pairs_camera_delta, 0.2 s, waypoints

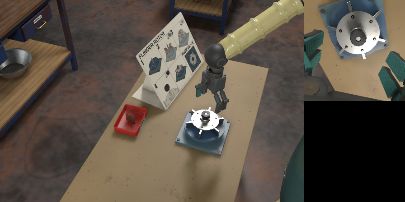R 236 3 1440, 2 71 70, -57 -57 59, 103. Base. Camera 2030, -2 -71 -70

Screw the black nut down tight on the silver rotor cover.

position x=+21 y=-26 z=-20 rotation rx=-0.3 ry=-3.2 rz=-3.5 grip=+9 | base forward=+0 left=+0 turn_left=+0.0
